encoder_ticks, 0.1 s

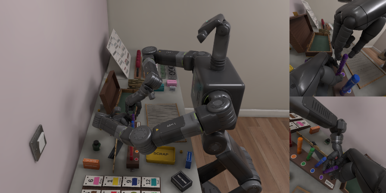R joints 82 34 -91 131 43 -91 90, 384 -61 152, 0 0 -100, 99 12 0, 11, tips 15 28 125, 15 65 126, 7 43 74, -10 40 66, -21 39 59. L joints 66 7 -80 52 124 -84 -36, 386 -61 71, -74 -1 -67, -1 100 1, 11, tips 15 -28 125, 15 -66 126, 6 -43 74, -10 -40 66, -21 -39 60. Torso joints 312. Base. Camera 310 999 980, 1 -83 -56, -100 -2 2
2985,2436,1017,3541,2539,1016,3070,11,15,28,125,15,65,126,7,43,74,-10,40,66,-21,39,59,2800,2123,1139,2634,3457,1095,1633,11,15,-28,125,15,-66,126,6,-43,74,-10,-40,66,-21,-39,60,312,0,0,2048

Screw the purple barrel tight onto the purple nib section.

2985,2436,1018,3541,2539,1015,3070,2,15,35,125,16,59,126,7,43,74,-10,40,66,-21,39,60,2801,2123,1139,2634,3457,1095,1633,4,15,-33,125,16,-59,126,6,-43,75,-10,-40,65,-21,-39,59,312,0,0,2048
